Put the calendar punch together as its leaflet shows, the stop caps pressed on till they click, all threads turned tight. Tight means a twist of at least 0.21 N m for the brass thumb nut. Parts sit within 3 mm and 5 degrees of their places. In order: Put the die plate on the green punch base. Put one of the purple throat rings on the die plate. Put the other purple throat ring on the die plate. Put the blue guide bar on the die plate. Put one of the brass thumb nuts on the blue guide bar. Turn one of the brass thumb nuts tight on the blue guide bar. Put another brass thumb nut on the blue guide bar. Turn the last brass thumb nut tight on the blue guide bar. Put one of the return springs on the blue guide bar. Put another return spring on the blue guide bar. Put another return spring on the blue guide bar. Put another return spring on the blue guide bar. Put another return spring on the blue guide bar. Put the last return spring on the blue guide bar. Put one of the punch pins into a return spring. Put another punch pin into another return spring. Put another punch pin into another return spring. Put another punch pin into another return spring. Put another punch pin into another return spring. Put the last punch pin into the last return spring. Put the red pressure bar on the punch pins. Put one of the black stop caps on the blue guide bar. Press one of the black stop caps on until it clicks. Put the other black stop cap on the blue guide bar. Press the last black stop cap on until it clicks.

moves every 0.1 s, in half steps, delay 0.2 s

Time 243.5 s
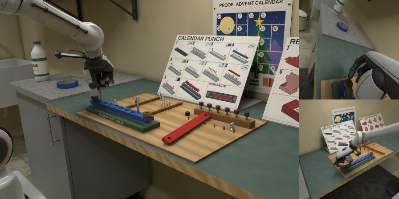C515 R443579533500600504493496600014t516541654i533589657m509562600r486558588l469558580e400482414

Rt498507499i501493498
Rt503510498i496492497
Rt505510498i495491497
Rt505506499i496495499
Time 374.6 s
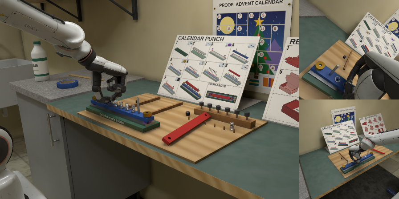C515 R462577513505600505574493567000t525551654i526580657m509564589r486560580l469559573e391483397

R500504500
R500506500
R499506498
R499506498
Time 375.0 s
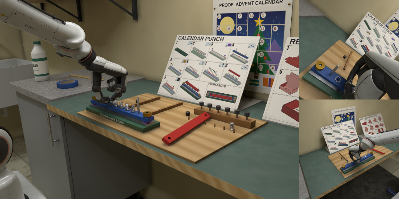C515 R461578513505600505574493567000t525551654i526580657m509564589r486560580l469559573e391483398

R500504500
R500502500
hold
hold
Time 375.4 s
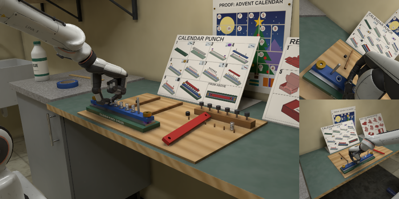C515 R461579513505600505574493567000t525551654i526580657m509564589r486560580l469559573e392482398

Rt500503499i500497499
Rt500501500i500499500
Rt500499500i500501500
Rt500498500i500502500
Rt500497499i500502499
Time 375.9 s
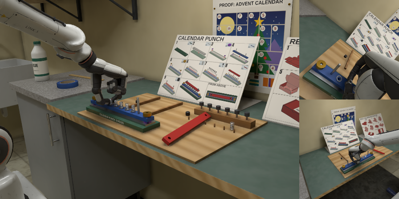C515 R461579513505600505574493567000t524550655i526580657m509564589r486560580l469559573e392482398

Ri500503499
Rt500495500i499507500m500498506r500500504l501498503
Rt500497500i499506500m500497510r500498505l501497505
Rt500498501m500497511r501496506l501497508
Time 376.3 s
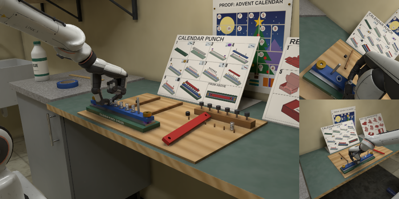C515 R461579513505600505574493567005t524547654i526583656m509564589r486560580l469559573e392482398

Rm499500509r500498508
Rm499501506l500500504
Rm500500503r500501505l500500502
Rm500501503r500500503l500500503
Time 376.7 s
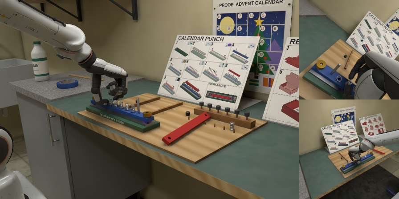C515 R461579513505600505574493567009t524545655i525589656m509561601r486556588l470556580e392482398

hold
Rl501500502
R503486497500504500500t500498500i500501500r500500501
R509460495500508500500
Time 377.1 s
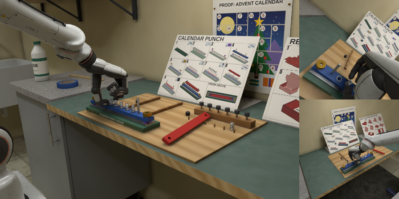C515 R461579513505600505574493567009t524545655i525589657m509562605r486557593l469556584e392482398

R530450483500516500500
R564460465500526500500
R586480456500532500500
R589496457500534500500
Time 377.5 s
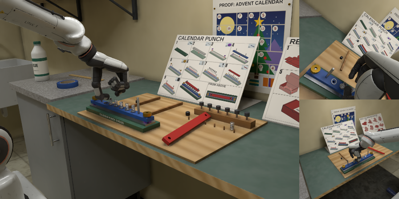C515 R466572511505600505580493559012t524543655i525590657m509562605r486557594l470556585e390483397

R585504458497536499500
R579506460497538499500
R576506461499538498500
R572506463499536496500
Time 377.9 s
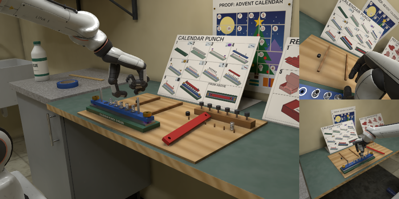C515 R485571502505600504593494537012t524543655i525590657m509562605r486557594l470556585e393482404

R570506463497536497500
R568506464497538499500
R567504466499538498500
R567506466499536496500
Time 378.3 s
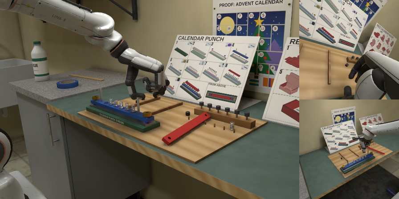C515 R499572495506600502599494513012t524543655i525590657m509562605r486557594l470556585e398482409

R567506466497536497500
R567506466497536499500
R569506466497538499500
R570506463499538498500
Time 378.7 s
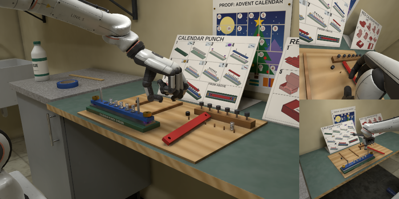C515 R514573487506600500599494485012t524543655i525590657m509562605r486557594l470556585e406483417

R570506463499536498500
R574506462497536499500
R577506461497536499500
R583508459499536498500
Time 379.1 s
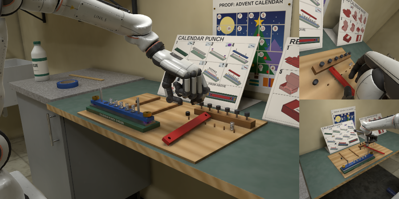C515 R531574479505600498589495455012t524543655i525590657m509562605r486557594l470556585e420487427

R586510456499536498500
R590514454497534499500
R577522461497526499500
R552532472499518498500
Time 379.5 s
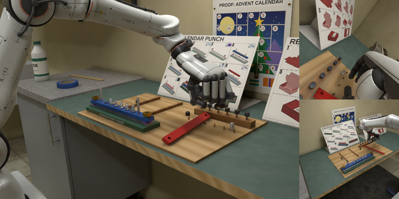C515 R550576470504600497573495432012t524543655i525590657m509562605r486557594l470556585e437496435

R525528485499510496500
R507512496
R500500500499500498500
hold
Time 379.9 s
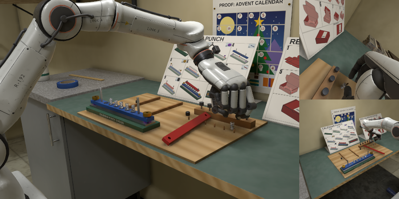C515 R560582465504600496565494424012t524543655i525590657m509562605r486557594l470556585e445501437

hold
R497498499
R497500499
R496512499
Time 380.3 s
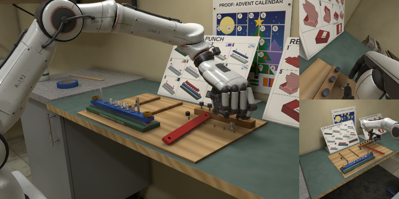C515 R560582465504600495564494424012t524543655i525590657m509562605r486557594l470556585e445501437

R496526501
R496532501
R498528501
R497516499
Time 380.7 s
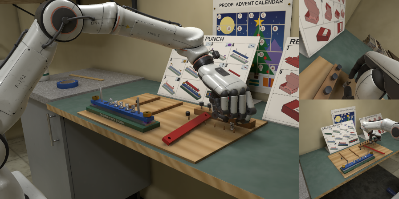C515 R560586465504600495564494424012t524543655i525590657m509562605r486557594l470556585e445502437

hold
hold
hold
hold
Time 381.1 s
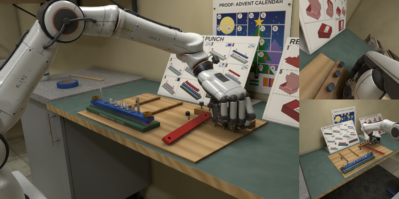C515 R560590465504600495564494424012t524543655i525590657m509562605r486557594l470556585e446502438

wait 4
Rt500506500i500495500
hold
Ri500495500
Rt500503500i501495500
Ri501495500
Rt500502500i500494500
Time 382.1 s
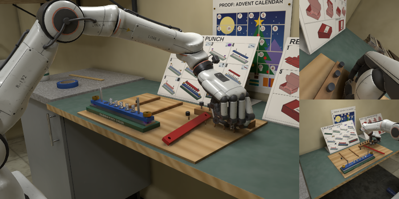C515 R560590465504600495564494424004t524548655i525586657m509562605r486557594l470556585e446502438

Rt500503500i500494500
Rt500499499i500499499
Rt501502498i501498497m500500499r500501499l500500499
Rt501504497i501496496m500500495r500500496l500500496
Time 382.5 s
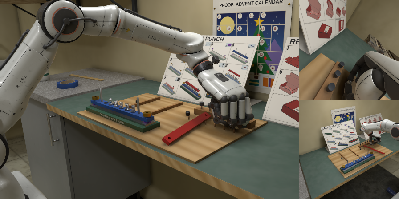C515 R560590465504600495564494424000t524550655i526581658m509562605r486557594l470556585e446502438

Rt501506498i501495498r500500496l501500496
Rm500500495r500500496l501501496
Rm500500496r500500496l501501496
Rt500505498i501494498m500500496r500500496
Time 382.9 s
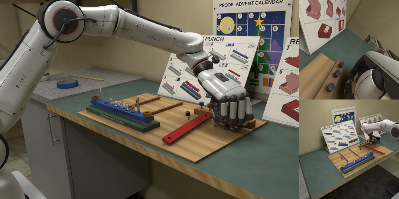C515 R560590465504600495564494424000t525551654i526580656m509562601r486557590l470556581e446502438

Rm500500496r500501496l500501497
Rm500500496r500501496l500501497
Rm500500496r499501496l500501497
R494486502m500500496r499501496l500501497
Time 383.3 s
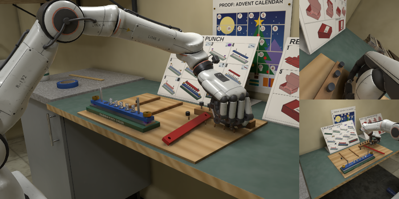C515 R560590465504600495564494424000t525551654i526580657m509562596r486557586l470557577e446502438

R485464505500498500500
R463452517500492500500m500501497r500502498l500501498
R435456533500488500500
R413468543500484500500
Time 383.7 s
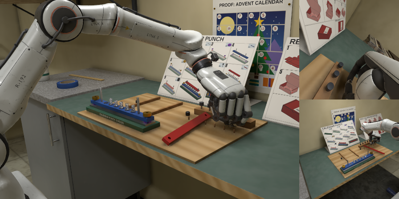C515 R557585466504600495566493425000t524551654i526580657m509562591r486558581l469559573e442499437

R408476546500482500500m500501499r499502499
R406482547501480502500
R408486546501478502500
R406486545501476502500
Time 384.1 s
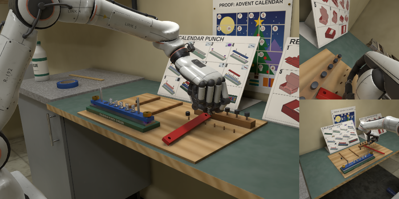C515 R539578476506600496575493434000t524551654i526580657m509564589r486560580l469559572e427491433

R406484545501476502500
R408484546501476502500
R406484547501474502500
R408484546501472504500
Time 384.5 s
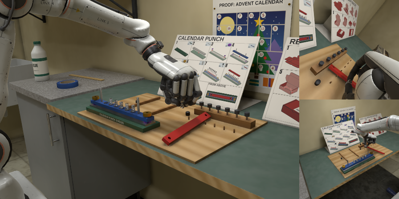C515 R519575486507600497585492448000t524551654i526580657m509564589r485561580l469559572e414485427

R406484545501472504500
R407486545501474502500
R406486547501474502500
R407486549501474504500
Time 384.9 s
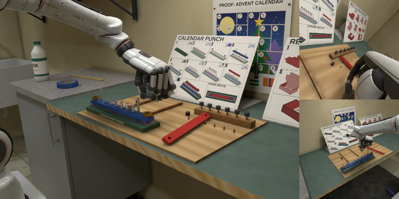C515 R501573495507600498593492464000t524551654i526580657m509564589r485561580l469559572e406483422

R408484546501474504500
R408486546501476504500
R406486547501478504500
R408496546501480502500
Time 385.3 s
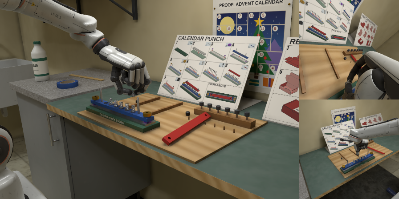C515 R480570506508600499598492483000t524551654i526580657m509564589r485561580l469559572e400482416

R412512545501482502500
R432530536501486504500
R464544519501490504500
R489542506
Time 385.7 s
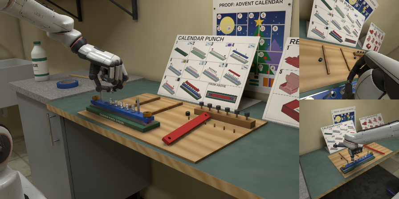C515 R458570517508600500600492500000t524551654i526580657m509564589r485561580l469559572e398482415

R500520500
hold
hold
hold
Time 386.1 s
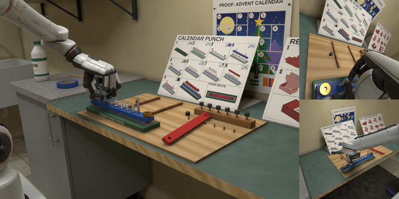C515 R455577519507600501600493503000t524551654i526580657m509564589r485561580l469559572e398482416

hold
hold
R502500499
hold
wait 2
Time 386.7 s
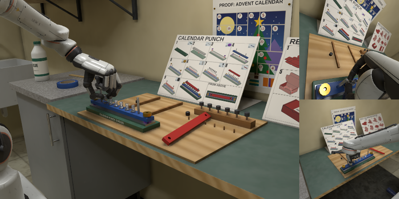C515 R455577519507600501600493503000t524551654i526580657m509564589r485561580l469559572e399482416

R501502497
R501504496
R501506496
R499506498
R500506500
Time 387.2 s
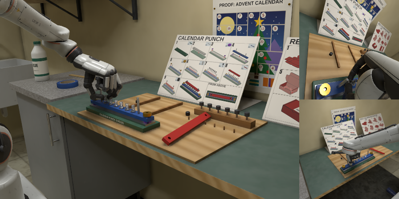C515 R455578518507600501600493503000t524551654i526580657m509564589r485561580l469559572e399482416

hold
R501502497
hold
hold
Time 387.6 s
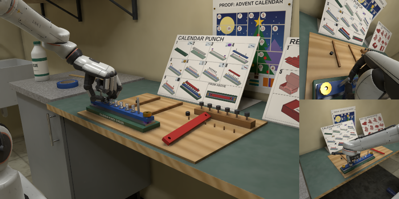C515 R455579519507600501600493503000t524551654i526580657m509564589r485561580l469559572e399482417

R499498498
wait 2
Rt500502499i500497498
Rt499500500i500499500
Rt500499500i500501500
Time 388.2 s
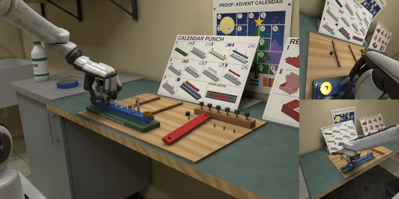C515 R455579518507600501600493503000t524551654i526580657m509564589r485561580l469559572e399482417

Rt500499500i500502500
Rt501498500i500502500
Rt500497500i500503500
Rt500494500i499507500m500498506r500498505l501498504
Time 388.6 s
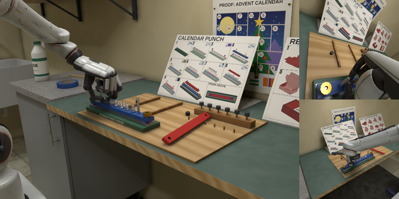C515 R455579518507600501600493503002t524549654i526581657m509564589r485561580l469559572e399482417

Rt500496500m500497510l500498504
Rt500498500m500498512r501496506l501497508
Rm500500509r500498507l500499505
Rm500501506r500499506l501500504
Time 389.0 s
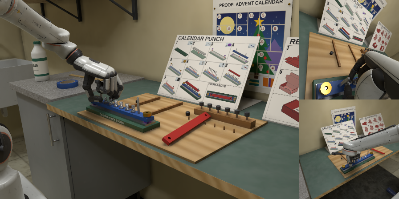C515 R455579518507600501600493503009t524544654i525588657m509561598r486558585l469557577e399482417

Rm500500503r500501505l501500502
Rm500500502r500500503l501500502
Rr500500503l500500502
Rl500500502
